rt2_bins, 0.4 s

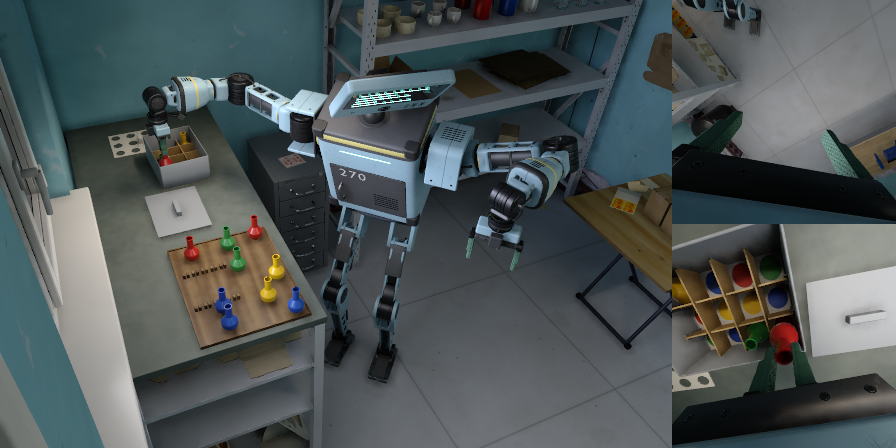R 155 -777 153, 0 0 -100, 64 77 -1, 21. L 378 456 262, 0 0 -100, 0 100 0, 110. Base. Camera 1674 485 1376, -72 -27 -64, -38 93 3

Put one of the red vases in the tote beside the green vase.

0 128 127 89 128 128 128 255 128 128 128 128 128 128 0 128 128 128
